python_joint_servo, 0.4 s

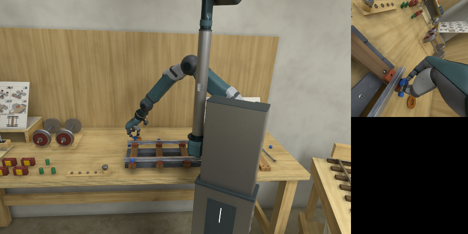R joints -89 48 93 9 -32, 76 620 99, 31 -3 -95, -40 90 -16, 6, tips 15 33 124, 15 61 125, 7 45 63. Torso joints 703. Base. Camera -1066 -182 781, 84 39 -37, 44 -90 4
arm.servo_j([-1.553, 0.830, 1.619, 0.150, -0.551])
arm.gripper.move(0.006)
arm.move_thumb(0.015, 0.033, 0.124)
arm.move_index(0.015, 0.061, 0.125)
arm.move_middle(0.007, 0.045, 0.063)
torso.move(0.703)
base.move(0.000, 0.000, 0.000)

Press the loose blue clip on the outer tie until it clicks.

arm.servo_j([-1.554, 0.835, 1.609, 0.165, -0.567])
arm.gripper.move(0.000)
arm.move_thumb(0.015, 0.042, 0.122)
arm.move_index(0.016, 0.054, 0.123)
base.move(0.000, 0.000, 0.001)
